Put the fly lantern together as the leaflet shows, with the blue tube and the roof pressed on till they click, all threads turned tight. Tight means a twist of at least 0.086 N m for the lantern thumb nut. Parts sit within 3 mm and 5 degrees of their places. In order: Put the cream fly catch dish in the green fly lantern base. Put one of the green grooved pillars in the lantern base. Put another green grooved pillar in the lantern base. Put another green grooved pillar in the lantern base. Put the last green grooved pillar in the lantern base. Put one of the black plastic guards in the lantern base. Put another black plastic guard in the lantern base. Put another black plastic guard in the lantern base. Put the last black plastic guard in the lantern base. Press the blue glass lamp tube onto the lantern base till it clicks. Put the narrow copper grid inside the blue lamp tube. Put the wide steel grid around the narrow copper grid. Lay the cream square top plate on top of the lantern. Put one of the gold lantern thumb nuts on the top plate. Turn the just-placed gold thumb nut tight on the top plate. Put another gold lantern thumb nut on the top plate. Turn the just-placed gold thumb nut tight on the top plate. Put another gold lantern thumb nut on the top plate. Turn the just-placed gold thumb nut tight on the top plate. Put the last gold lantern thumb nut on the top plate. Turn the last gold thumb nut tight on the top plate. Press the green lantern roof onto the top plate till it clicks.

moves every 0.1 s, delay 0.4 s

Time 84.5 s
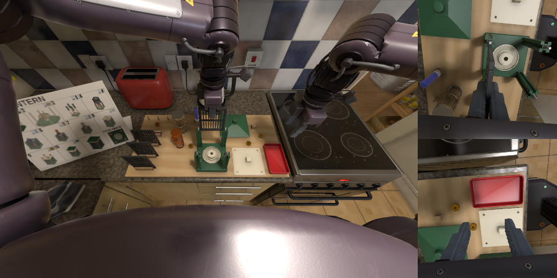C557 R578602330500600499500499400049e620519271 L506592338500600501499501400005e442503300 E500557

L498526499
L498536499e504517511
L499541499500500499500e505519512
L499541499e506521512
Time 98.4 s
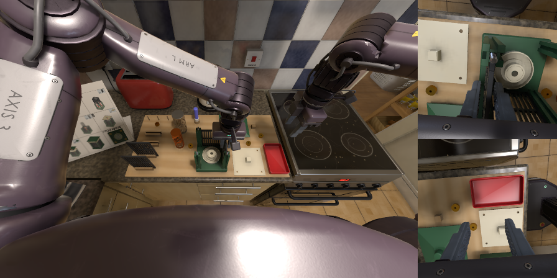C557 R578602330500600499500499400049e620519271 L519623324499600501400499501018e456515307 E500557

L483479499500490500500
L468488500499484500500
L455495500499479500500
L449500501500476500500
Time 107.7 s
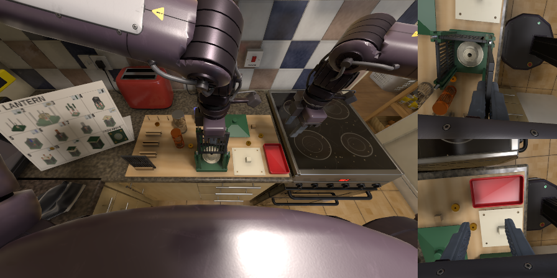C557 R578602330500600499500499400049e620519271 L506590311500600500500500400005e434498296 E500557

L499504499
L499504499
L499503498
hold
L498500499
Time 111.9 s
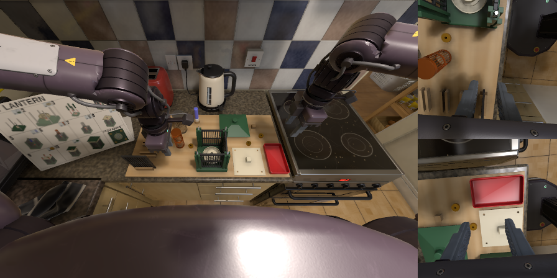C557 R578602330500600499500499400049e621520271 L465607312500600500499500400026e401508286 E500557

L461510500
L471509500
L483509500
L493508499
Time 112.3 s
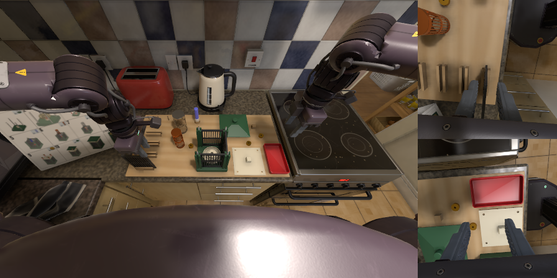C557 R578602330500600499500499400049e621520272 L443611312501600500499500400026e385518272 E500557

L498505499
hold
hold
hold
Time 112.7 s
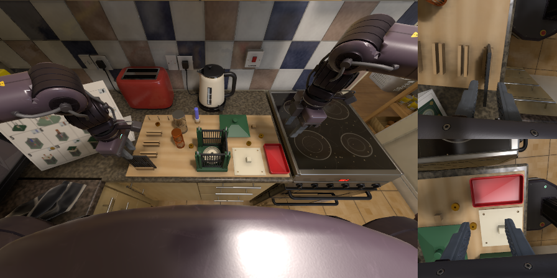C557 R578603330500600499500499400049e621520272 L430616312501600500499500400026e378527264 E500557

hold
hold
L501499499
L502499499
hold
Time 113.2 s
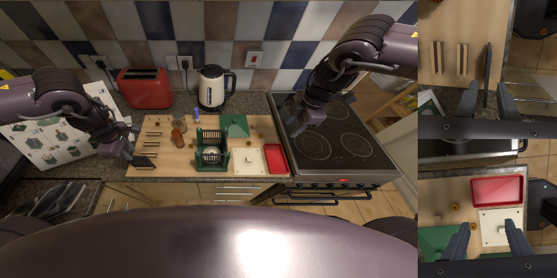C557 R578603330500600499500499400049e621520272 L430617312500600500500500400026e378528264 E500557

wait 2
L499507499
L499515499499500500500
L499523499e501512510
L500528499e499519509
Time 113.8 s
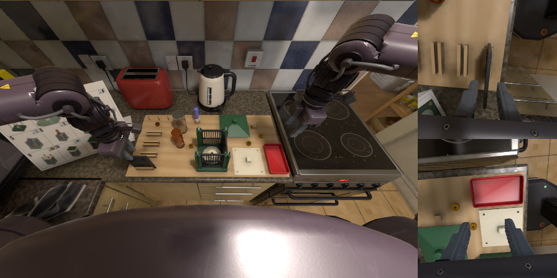C557 R578603330500600499500499400049e621520272 L430617312500600501500501400026e378528264 E500557

L500523499e499516507
L500513499
L500505498
L500501498
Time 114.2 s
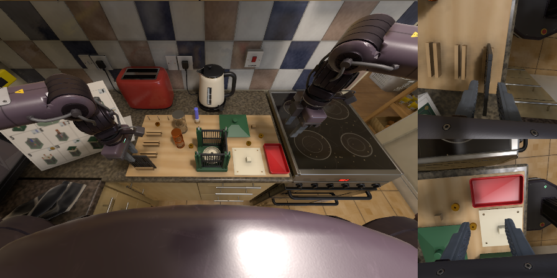C557 R578603330500600499500499400049e621520272 L430623312500600499499499400026e378530266 E500557

hold
L500499499500500500474
hold
hold
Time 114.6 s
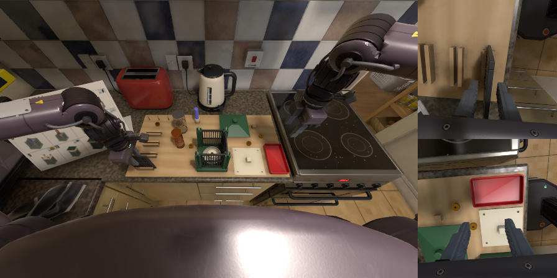C557 R578602330500600499500499400049e621520271 L430630312500600499499499400026e378535268 E500557

hold
hold
hold
hold
hold
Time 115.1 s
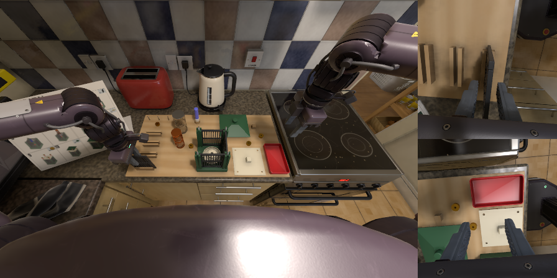C557 R578602330500600499500499400049e621520272 L430630312500600499499499400024e378535268 E500557

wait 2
L500494499
L501488499500501500500
L502478499501505500500
L506469500500511500500
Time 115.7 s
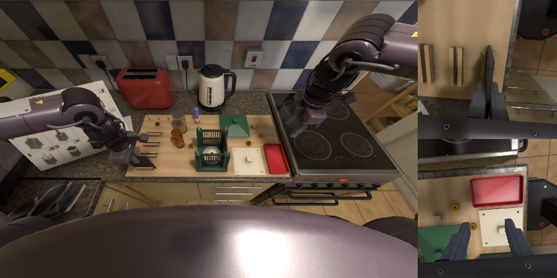C557 R578602330500600499500499400049e621520272 L430630312500600499499499400005e378535268 E500557

L518465503500520500500
L530465505500526500500
L538469506500528500500e523469527
L542472507500529500500
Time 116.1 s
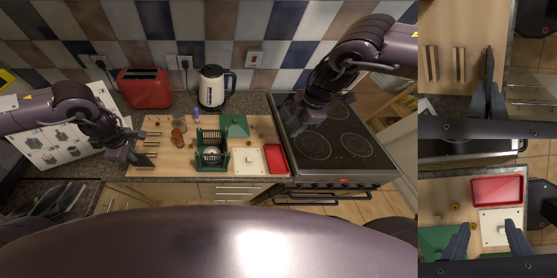C557 R578602330500600499500499400049e621520271 L431623312500600500494500400005e377534266 E500557

L544474508500529500500e532467528
L543475507500528500500e536466523
L542474507500528500500e536470520
L542474507500528499500e535476518
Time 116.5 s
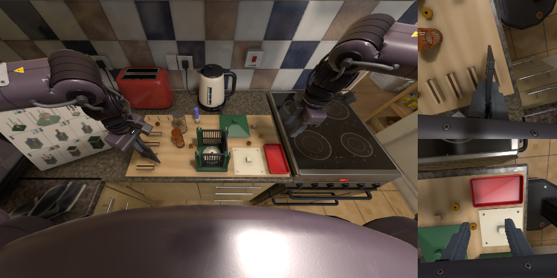C557 R578602330500600499500499400049e621519272 L444609315500600500456500410005e383524274 E500557

L542474507500529499500e535479516
L541475507500529499500e536481513
L541475507500528499500e537482510
L539477507500526500500
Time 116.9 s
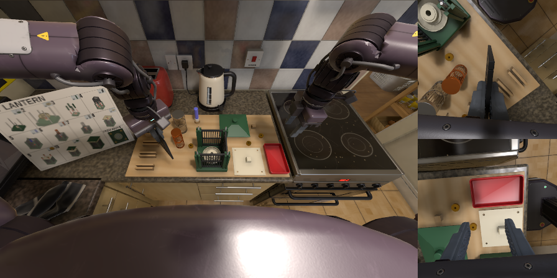C557 R578602330500600499500499400049e621520271 L463597319499600500422499438005e398510284 E500557

L534482506500522500500
L526489504500517499500
L515498502501511499500
L505505500501505499500
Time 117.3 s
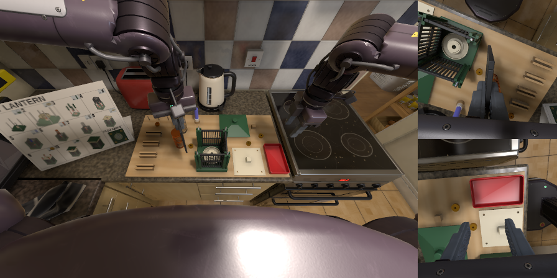C557 R578603330500600499500499400049e620519271 L482586322500600499403500477005e414500289 E500557

hold
L498501499500500500500
hold
hold
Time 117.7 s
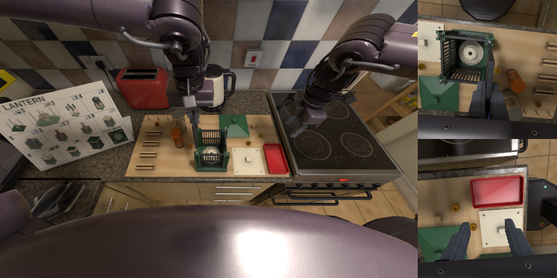C557 R578603330500600499500499400049e620519271 L492583324500600500400500500005e424497291 E500557

hold
hold
L497500498
hold
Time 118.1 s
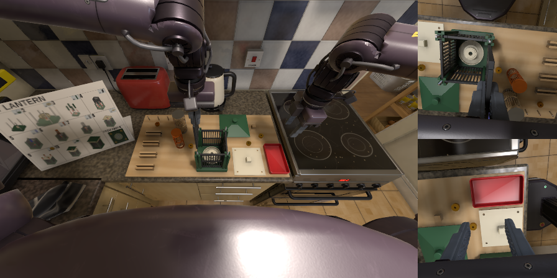C557 R578602330500600499500499400049e621519271 L492584324500600500400500500005e425497292 E500557

hold
hold
hold
L499504499
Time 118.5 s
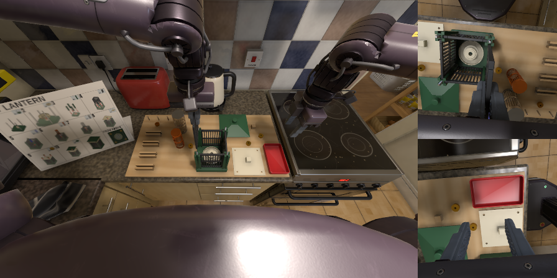C557 R578602330500600499500499400049e620520271 L492584324500600500400500500005e425497292 E500557

L499509499
L498512499500501500500
L498510500
L499506499
hold
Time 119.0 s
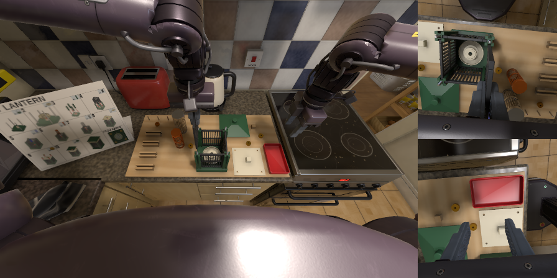C557 R578602330500600499500499400049e620520271 L492585324500600500400500500005e425498292 E500557

hold
hold
L499500499
L499502499
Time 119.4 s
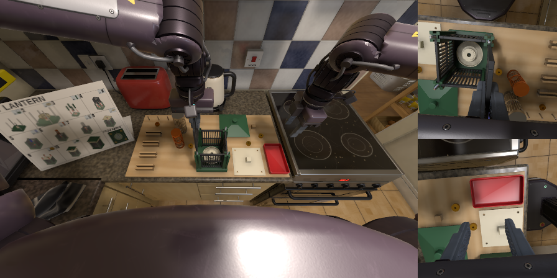C557 R578602330500600499500499400049e620520271 L492590325500600500400500501005e425499294 E500557

L499503499
L499504499
L499504499
L498503498
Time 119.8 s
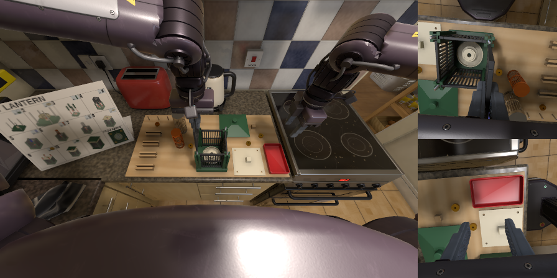C557 R578602330500600499500499400049e620520271 L492590325500600500400500501005e425500294 E500557

L498502498
hold
L499500499
hold
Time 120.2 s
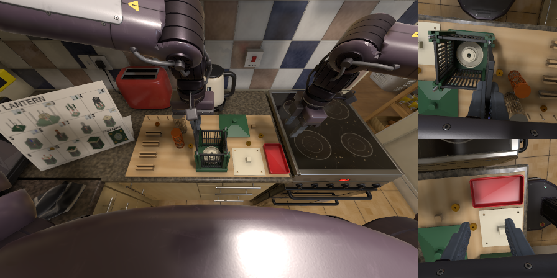C557 R578602330500600499500499400049e620520271 L492592325500600500400500501005e426500295 E500557

hold
L499506499
L499514498
L499526498e503510509
L499535499e505514512
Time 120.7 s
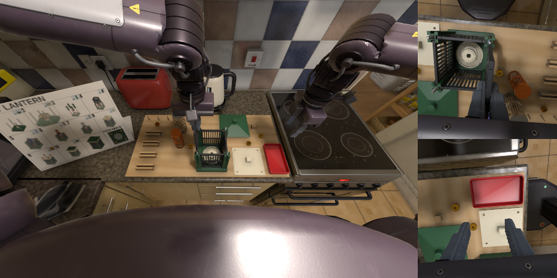C557 R578602330500600499500499400049e620520271 L492592325500600500400500501005e426501295 E500557

L499541499e506519515
L499542499e506521516
L499537499e506519514
L499529499e505516511
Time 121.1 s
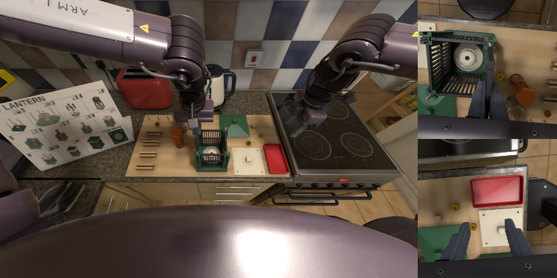C557 R578602330500600499500499400049e620519271 L492601325500600500400500501005e426503298 E500557

L499519499e504511507
L499511499501500499513e502507504
hold
L498500498
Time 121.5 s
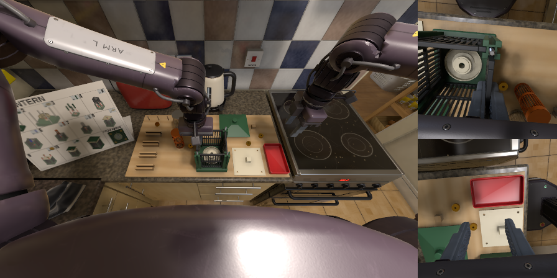C557 R578602330500600499500499400049e620519271 L492619325500600500400500501005e429512304 E500557

hold
hold
hold
hold
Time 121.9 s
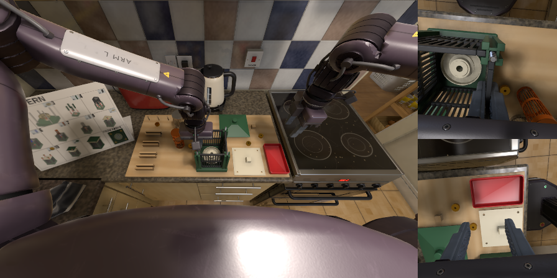C557 R578602330500600499500499400049e620520271 L492623325500600500400500501005e430515306 E500557

hold
hold
L499494499
L499486499500500500522
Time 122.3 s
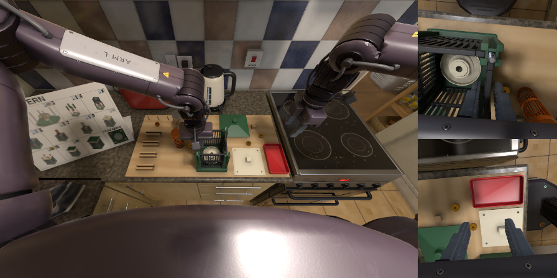C557 R578602330500600499500499400049e620520271 L492623324500600500400500501018e430515306 E500557

L499475499500499500500
L499467500500497500500
L498466508500488500500
L497470518500478500500
L496483532499470500500e506499501
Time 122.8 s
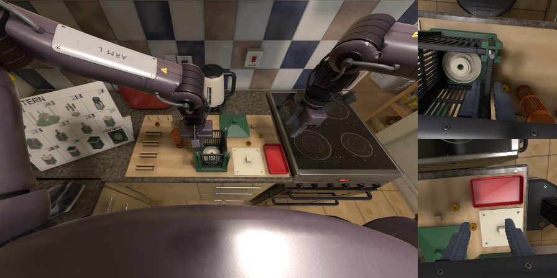C557 R578603330500600499500499400049e620519271 L492619324500600500400500501018e429513305 E500557

L494497544499465500500
L494507549500463501500
L493512550500463501500
L493515549501463500500
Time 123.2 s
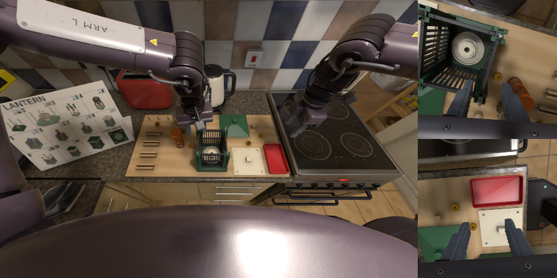C557 R578602330500600500500500400049e620520272 L492605331501600500403501477040e427509302 E500557

L493515548501463500500
L494515547501463500500
L494516545501464500500
L495516539501469500500
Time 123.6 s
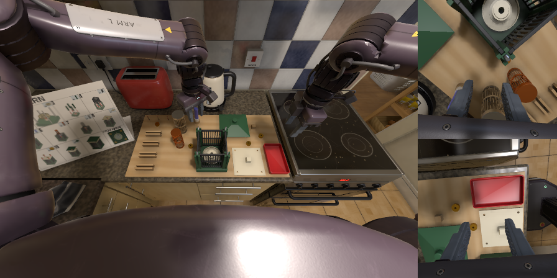C557 R578602330500600499500499400049e620519271 L489609353500600499431499428040e433514306 E500557

L496515530501476500500
L497513517501485500500
L498511505501493500500
L498506499
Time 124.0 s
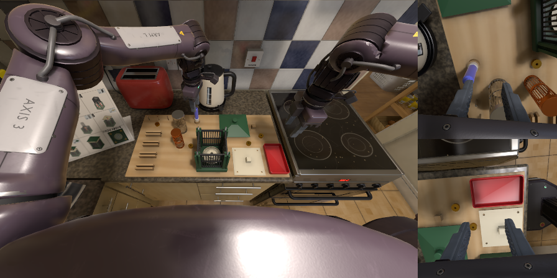C557 R578602330500600500500500400049e620519271 L487616374500600499480499402040e445526312 E500557

L498501498500499500500
hold
hold
hold
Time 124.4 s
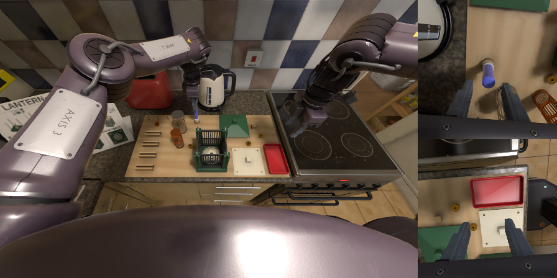C557 R578602330500600499500499400049e620519271 L486621381500600500499500400040e454535313 E500557

hold
L498499496
hold
hold
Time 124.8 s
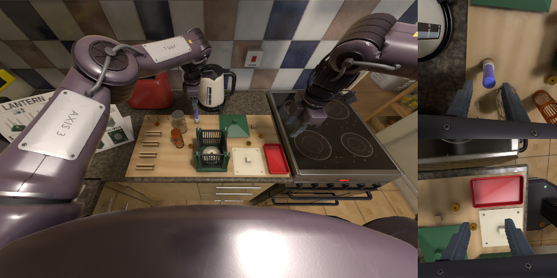C557 R578602330500600499500499400049e620519271 L486621381500600499500499400040e455536313 E500557

L498500497
hold
hold
L498507496
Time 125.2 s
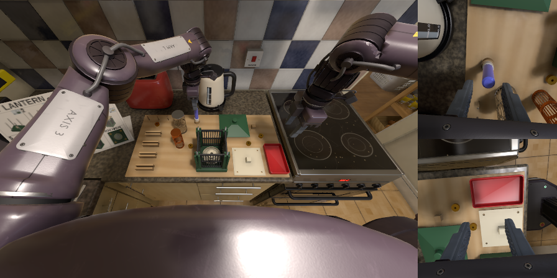C557 R578602330500600499500499400049e620519271 L486621381500600500500500400040e455536313 E500557

L497516496501501500500
L498524496
L498528497
L499524498
L499515498
hold
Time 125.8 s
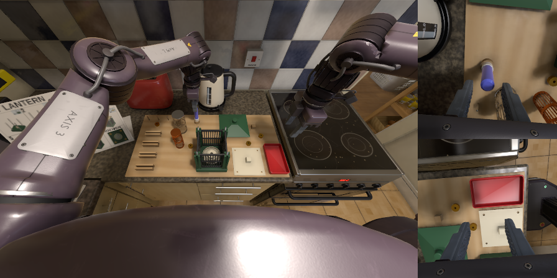C557 R578602330500600499500499400049e620519271 L486625380500600500499500400040e453538314 E500557

hold
L498499497
L498500497500500500474
hold
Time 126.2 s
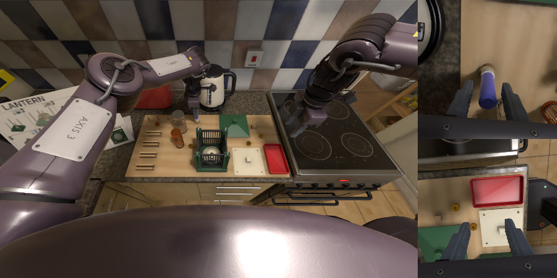C557 R578602330500600499500499400049e620519271 L486635380500600500499500400040e455544314 E500557

L499499498
hold
hold
hold
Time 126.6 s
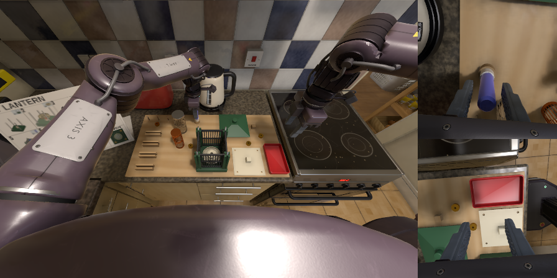C557 R578602330500600499500499400049e620519271 L486636380500600500499500400040e454544314 E500557

hold
L498499497500500500490
hold
hold
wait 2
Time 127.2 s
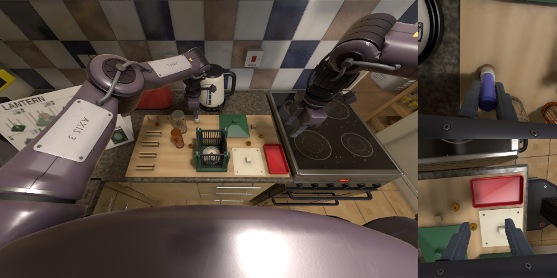C557 R578602330500600499500499400049e620519271 L486636380500600500499500400020e455544314 E500557

hold
L499493497
L499486497e502491500
L499476495
L500468490
L504462479
L508460470
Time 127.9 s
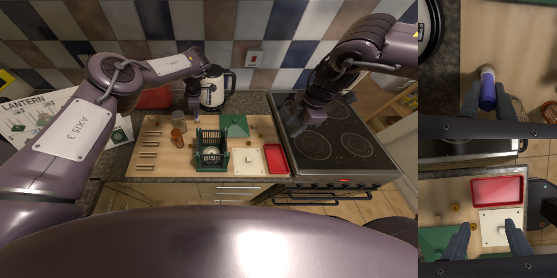C557 R578602330500600499500499400049e620519271 L486634380500600500499500400019e455543314 E500557

L510460465e483469492
L510461463e487466489
L511462463e491465486
L512463462e496465484
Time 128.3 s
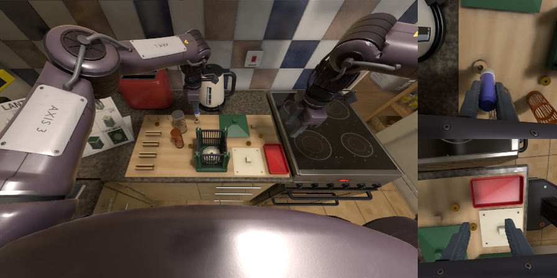C557 R578602330500600499500499400049e620519271 L488619374500600501499501400019e449533313 E500557

L513467460e496470484
L513472457e496474484
L514483453e497479487
L515496451e497490493
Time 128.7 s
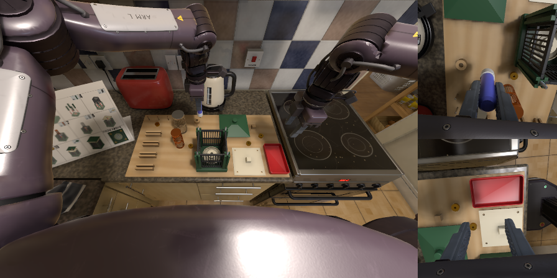C557 R578602330500600499500499400049e621520271 L493602359500600501499501400019e441517309 E500557

L516511453e498502501
L514524459e501510507
L509537471e505517512
L504545484
